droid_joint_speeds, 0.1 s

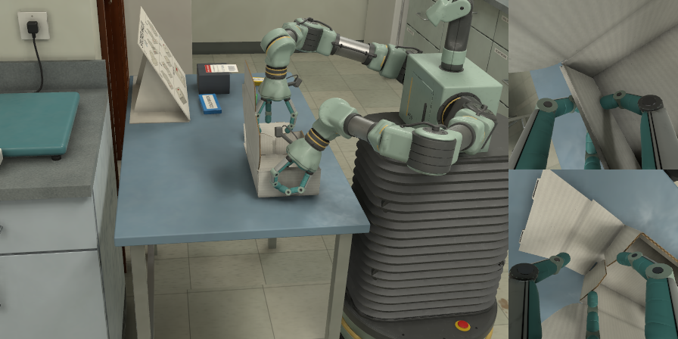R joints 106 13 -88 79 -117 118 115, 531 -20 86, 4 3 -100, -4 100 2, 80, tips 0 -47 146, 41 24 147, -43 24 146. L joints 110 51 -106 118 -136 84 -47, 561 245 34, 57 0 -82, -7 -100 -4, 8, tips 0 19 133, 6 -6 132, -6 -6 133. Torso joints 149. Base. Camera 852 1620 867, -14 -86 -49, -99 15 3

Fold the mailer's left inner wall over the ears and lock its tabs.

[0.00, 0.00, 0.00, 0.00, 0.00, 0.00, 0.00, 0.39, 0.000, 0.000, 0.000, 0.000, 0.000, 0.000, 0.014, 0.000, 0.005, -0.04, -0.01, -0.01, 0.02, -0.05, -0.01, 0.05, 1.00, 0.000, -0.040, -0.030, -0.050, 0.030, -0.050, 0.040, 0.030, -0.050, 0.000, 0.000, 0.000, 0.00]
